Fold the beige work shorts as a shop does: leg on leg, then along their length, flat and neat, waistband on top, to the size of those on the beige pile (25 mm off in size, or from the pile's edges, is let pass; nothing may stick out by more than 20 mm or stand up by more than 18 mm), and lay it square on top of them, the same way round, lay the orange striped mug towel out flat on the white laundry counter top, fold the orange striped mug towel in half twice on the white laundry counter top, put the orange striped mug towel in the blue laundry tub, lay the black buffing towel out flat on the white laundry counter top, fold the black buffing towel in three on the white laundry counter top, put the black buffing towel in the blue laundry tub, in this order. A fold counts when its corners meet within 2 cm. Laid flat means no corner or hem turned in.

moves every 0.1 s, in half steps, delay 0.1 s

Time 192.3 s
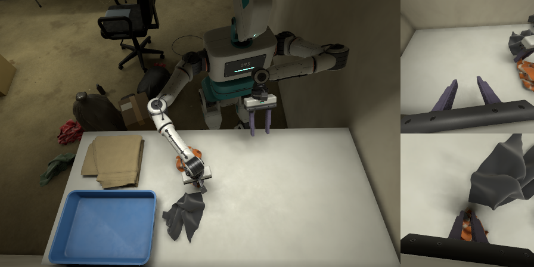C562 R482761319500600501403500477020e442685381 L556715364509582443401500485059e624652414

hold
hold
hold
R500500500500500500495
R500500500500500500495
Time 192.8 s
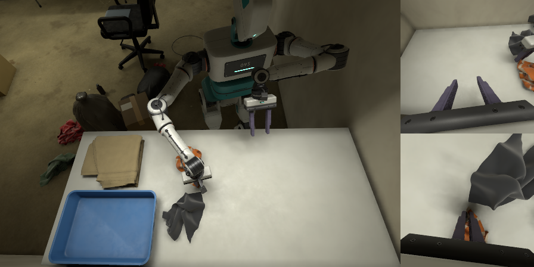C562 R482761319500600501403500477010e442685381 L556715364509582443401500485059e624652414

hold
hold
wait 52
L504500499499496506500
R500498500 L510500500498490511500
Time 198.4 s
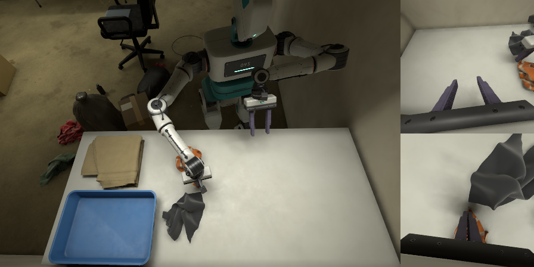C562 R482761319500600501403500477003e442685381 L557715364509582443401499484059e624652414

R500496500 L516500501498484517500
R500492500 L520500500496482521500
R501488502 L522500499495480524500
R502486503 L520500500495478524500
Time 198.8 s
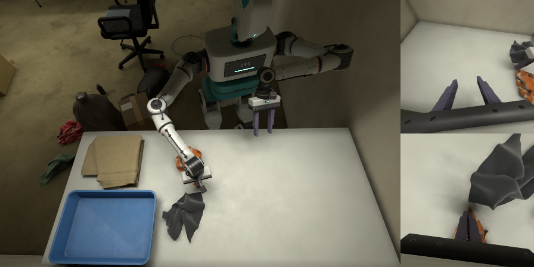C562 R482760319500600501403500477003e442684381 L560715364504581442405485473059e630654416

R500484503 L520500500495478524500
R500480503 L520500500495480524500
R501476502 L520500500495480524500
R501476504 L520500500495480524500
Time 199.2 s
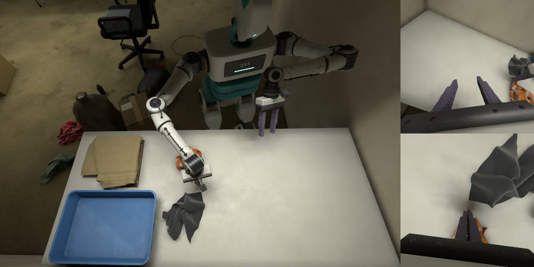C562 R483756320500600501403500477003e441683381 L565715364499579439415467459059e638657420

R501476504 L522500499495480524500
R502474503 L520500500495480524500
R504472505 L520500500495478524500
R502470506 L522500499497478522500
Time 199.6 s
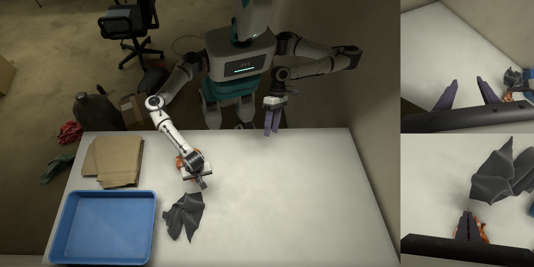C562 R483750321500600501403500477003e440681382 L569715363494576436430451448059e645662424

R502470503498500501500 L520500500498482524500
R502468503497500500500 L520500500498484527500
R506462505494500499500 L518500501500484527500
R508456507493500498500 L518500501500486527500
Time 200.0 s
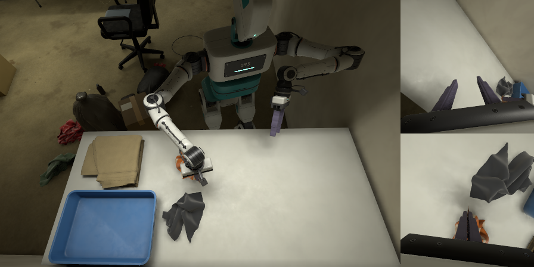C562 R484743321500600499403500477003e439678382 L574715363489574434449438440059e652667429

R509450508492500496500e484478512 L521500502500488527500
R511446512492500499500e485472514 L523500500500488530500
R514440512492500499500 L521500502500486530500
R514438512493500498500 L521502502502486529500
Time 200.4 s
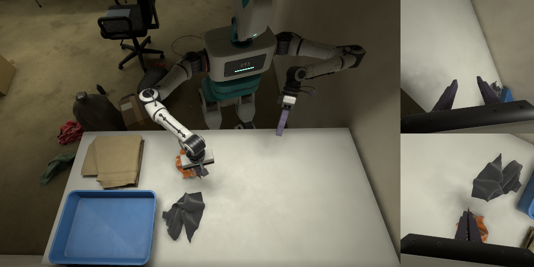C562 R486731324501600492403499477003e436674385 L579715364480571432471430435059e660673438

R515436514493500498500 L518500501502488529500
R518432514492500499500 L518500501502488529500
R520430513492500499500 L518500501499486528500
R520430513492500496500 L517498502499486528500e519516546
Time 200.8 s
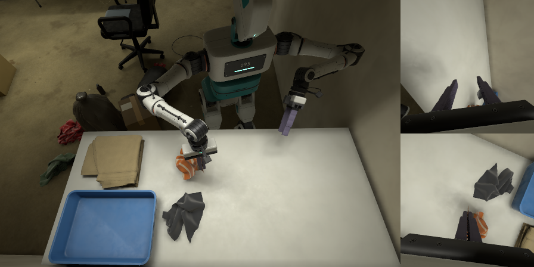C562 R489719326503599486403499477003e435669387 L582715364472567431491427433059e666678447

R520432513492500496500 L514500502502486529500e517512542
R521434514492500499500 L513500500502488529500e512512539
R522436513492500499500e511468504 L508500501503490528500
R523436510493500498500 L507500502505490526500
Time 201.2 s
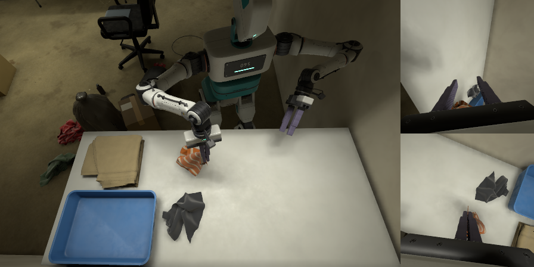C562 R494703329505598479403500477003e436664388 L586715364466560428514428433059e669682457

R524436512492498496500 L505500504508492527500
R527440512490498497500 L504502502509496526500
R528438511490498497500 L504502502511496524500
R533438510490496497500 L504504505512496523500
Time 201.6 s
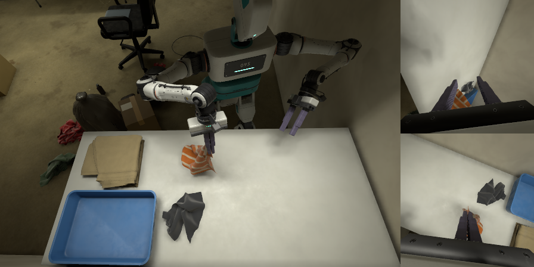C562 R500688332507596472403500476003e439657388 L587715365457556430534438429059e671684463

R534438509490496497500 L504504505511496524500
R537438510490498497500 L502502503511496524500
R538436511490498497500e528462504 L502502503511496524500
R541436512490498497500e530460507 L501502504511498524500
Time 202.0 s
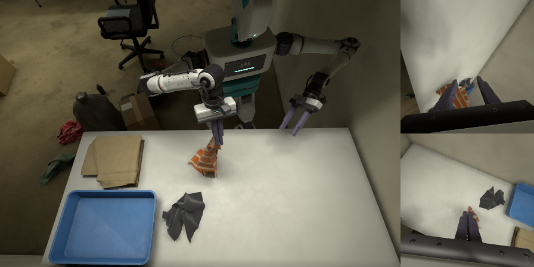C562 R508673334510593465403500474003e444651388 L588715366449554433547452426059e672685467

R543436510490498497500 L501504504511498524500
R546438511490498497500 L502502503511496524500
R546436511490498497500e535454516 L502502503511496524500
R547434512489496496500e535450524 L501502504511496524500
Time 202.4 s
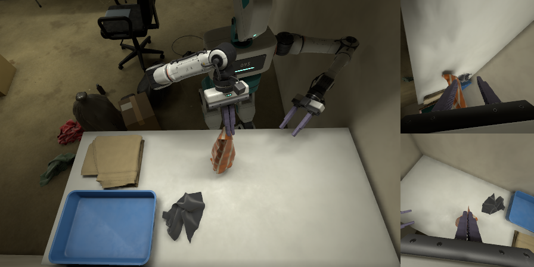C562 R518659337512590459404500472003e452643389 L588716366441549436556469424059e672686470

R550434513489496496500e542458519 L501502504511496524500
R552436509490498497500 L500502503512496523500
R554436509489498498500 L500504503512496523500
R553438510488498497500 L500504503511496524500
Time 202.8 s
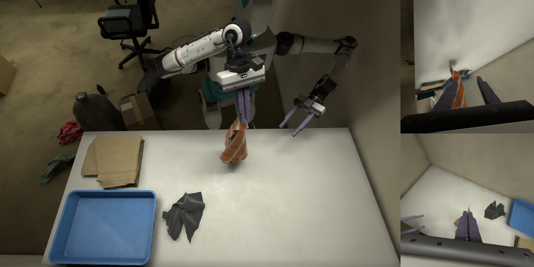C562 R529645339515587453405500470003e462633393 L588717367434543439563487423059e672688472

R542448509490498497500 L500502503507498520500
R530464507 L498500501505498514500
R517482502496498498500 L498500501
L498500501501500502500
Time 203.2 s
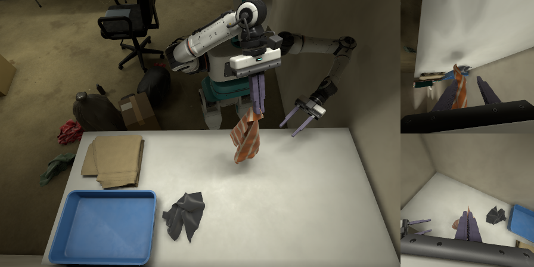C562 R537635341516584448405499469003e473627397 L588717368430537439565500424059e672689474

hold
hold
R500500500
hold
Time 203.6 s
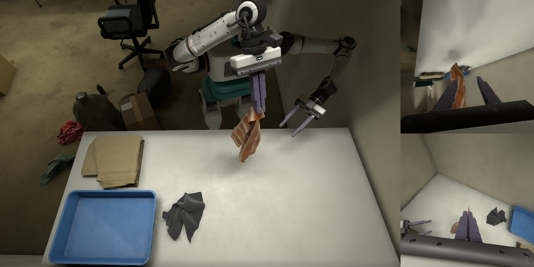C562 R537635341517583447405500468003e473627397 L588717368430538440565500424059e672689474

L500500500
hold
hold
hold
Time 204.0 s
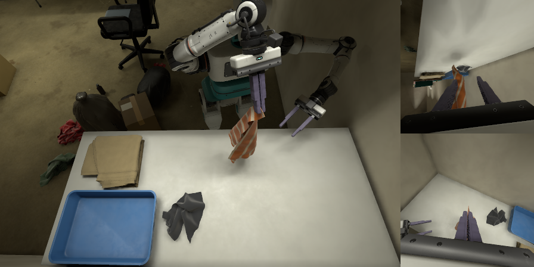C562 R537635341517583447405500468003e472627397 L588717368430538440565500424059e672689474

hold
hold
hold
hold
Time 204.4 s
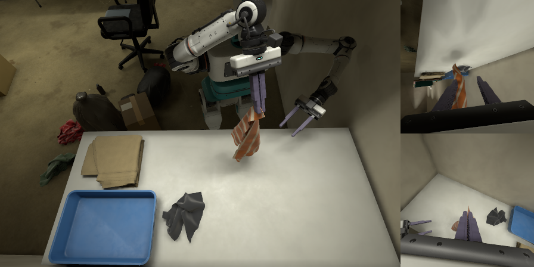C562 R537635341517583447405500468003e472627397 L588717368430538440565500424059e672689474

hold
hold
hold
hold
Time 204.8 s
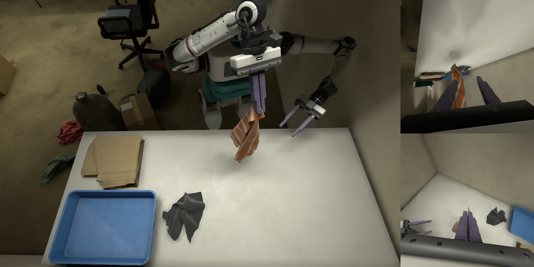C562 R537635341517583447405500468003e472627397 L588717368430538440565500424059e672689474

hold
hold
hold
hold
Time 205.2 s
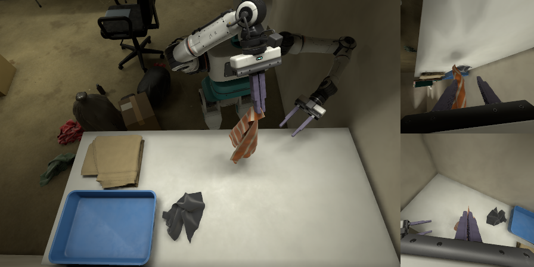C562 R537635341517583447405500468003e472627397 L588717368430538440565500424059e672689474

hold
hold
hold
hold
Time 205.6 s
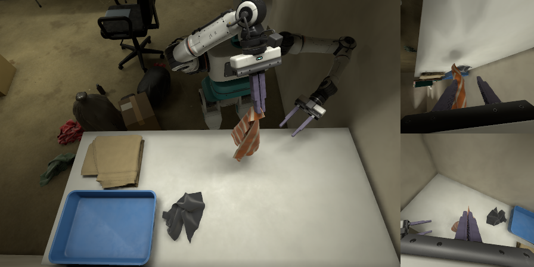C562 R537635341517583447405500468003e472627397 L588717368430538440565500424059e672689474

hold
hold
hold
hold
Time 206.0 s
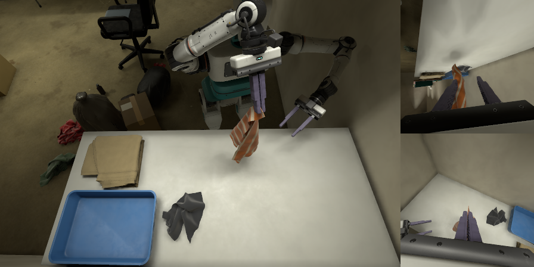C562 R537635341517583447405500468003e472627397 L588717368430538440565500424059e672689474

hold
hold
hold
hold
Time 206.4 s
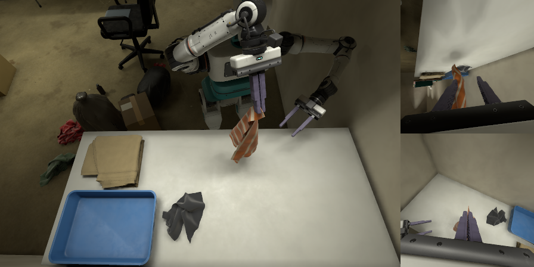C562 R537635341517583447405500468003e472627397 L588717368430538440565500424059e672689474

hold
hold
hold
hold
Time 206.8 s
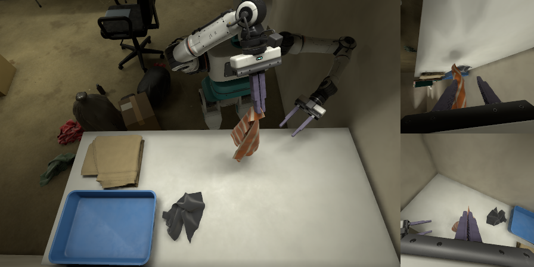C562 R537635341517583447405500468003e472627397 L588717368430538440565500424059e672689474

hold
hold
hold
hold
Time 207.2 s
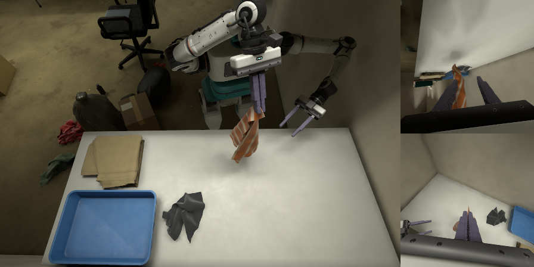C562 R537635341517583447405500468003e472627397 L588717368430538440565500424059e672689474

hold
hold
hold
hold
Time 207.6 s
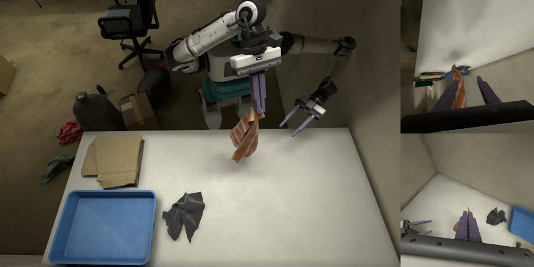C562 R537635341517583447405500468003e472627397 L588717368430538440565500424059e672689474

hold
hold
hold
hold
hold
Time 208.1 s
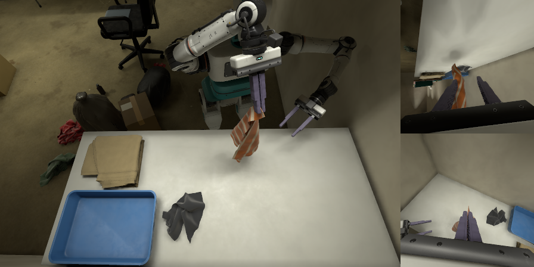C562 R537635341517583447405500468003e472627397 L588717368430538440565500424059e672689474

hold
hold
hold
hold
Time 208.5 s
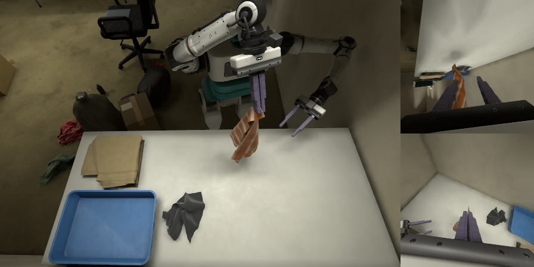C562 R537635341517583447405500468003e472627397 L588717368430538440565500424059e672689474

hold
hold
hold
hold
hold
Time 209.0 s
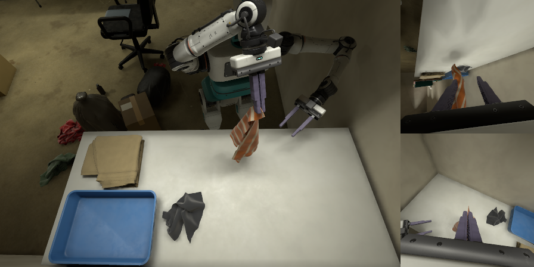C562 R537635341517583447405500468003e472627397 L588717368430538440565500424059e672689474

hold
R500500500501494504500 L500500500500502500500
R500500500499488508500 L502498499500504500500
R500502503495480514500 L503498498500506503500
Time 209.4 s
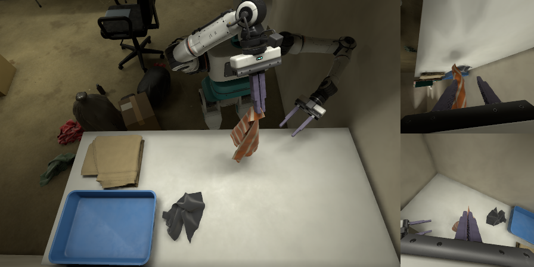C562 R537634341517584448406499467003e473627397 L588717368429538440565500424059e672689474

R500504503495474516500 L503498498498506501500
R500502503495472516500 L503496498498506501500
R498502501493472518500e492498503 L503496498498508501500
R500502503493472518500 L503496498500508500500
